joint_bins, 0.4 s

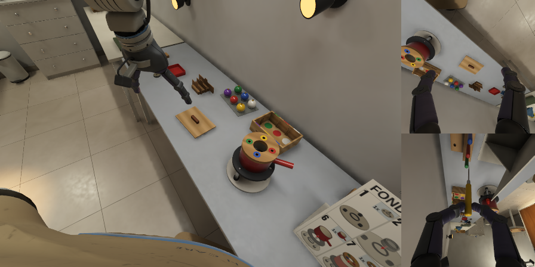R joints 115 67 -113 69 -72 37 -51, 446 -464 1118, 29 49 -82, -86 51 0, 9, tips 0 -13 145, 0 13 146. L joints 140 32 -116 117 -71 23 83, 390 240 1192, 25 1 -97, -3 100 0, 126, tips 0 74 146, 0 -74 147. Torso joints 601. Base. Camera 88 24 1466, 60 21 -77, 33 -94 0

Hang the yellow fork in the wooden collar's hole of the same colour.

116 73 131 101 134 146 130 0 128 128 128 128 128 128 128 128 128 129 128 128 129 255 128 128 128 128 128 128 128 128 128 128
